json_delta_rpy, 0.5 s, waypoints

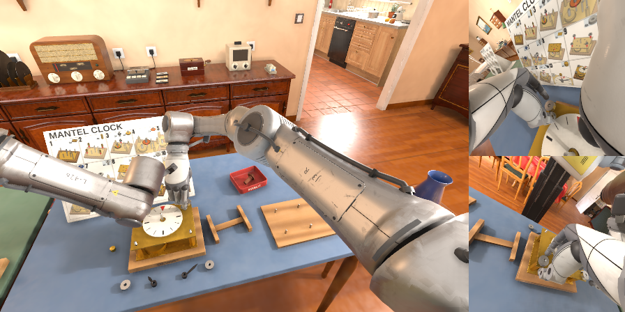R 641 -16 97, -3 1 -100, -96 26 4, 18, tips 15 26 134, 16 75 135, 7 47 80, -11 43 71. L 642 128 97, 3 2 -100, -71 -70 -4, 19, tips 15 -26 134, 16 -76 135, 7 -47 80, -11 -44 71. Base. Camera 141 -24 638, 76 -23 -61, -28 -96 0

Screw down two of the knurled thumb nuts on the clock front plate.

{"right": {"position": {"x": 0.5, "y": -0.9, "z": -0.2}, "grip": 0.12, "thumb": {"thumb_x": 1.0, "thumb_y": 5.0, "thumb_z": 0.0}, "index": {"index_x": 1.0, "index_y": -6.0, "index_z": 0.0}, "middle": {"middle_x": -0.1, "middle_y": 0.2, "middle_z": 0.3}, "ring": {"ring_x": 0.0, "ring_y": 0.5, "ring_z": 0.1}}, "left": {"position": {"x": 2.0, "y": 0.1, "z": -1.0}, "rotation": {"roll": 0.1, "pitch": 0.0, "yaw": 0.0}, "grip": 0.12, "thumb": {"thumb_x": 0.9, "thumb_y": -5.4, "thumb_z": 0.0}, "index": {"index_x": 0.0, "index_y": 5.0, "index_z": 0.0}, "middle": {"middle_x": -0.1, "middle_y": -0.4, "middle_z": -0.4}, "ring": {"ring_x": 0.0, "ring_y": 0.0, "ring_z": 0.1}}}
